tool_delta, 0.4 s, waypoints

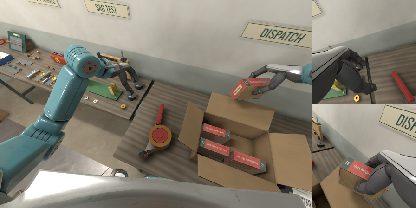R 381 351 332, -43 90 -3, -7 0 100, 33, tips 14 22 124, 21 70 125, 3 70 126. L -98 378 372, 39 92 -8, -11 -4 -99, 56, tips 15 -11 125, 21 -82 126, 4 -83 125. Base. Head 5 54. Camera 605, 0 81 58, 100 0 0

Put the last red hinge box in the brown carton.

R476358547479501543485t505536487i499476492m501485494 L499500499500500500501t500500500i500500500m500500500 B500500500
